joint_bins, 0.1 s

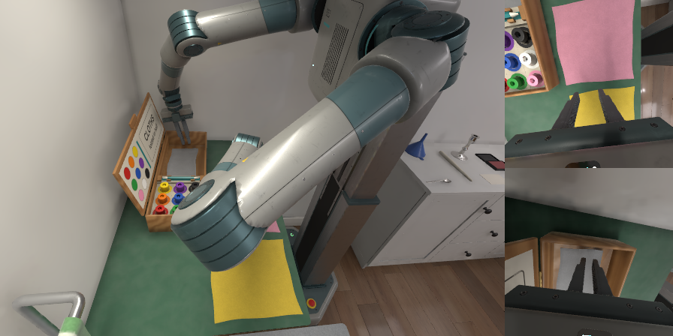R joints 80 -13 135 78 -101 -51 28, 535 -349 850, -22 8 -97, -98 -2 22, 16. L joints 64 30 -117 128 46 -75 19, 332 122 905, 0 0 -100, -100 0 0, 46. Torso joints 938. Camera 429 639 1546, -17 -74 -65, -98 13 12

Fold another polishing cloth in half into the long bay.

128 128 128 128 128 128 128 33 128 128 128 128 128 128 128 93 128
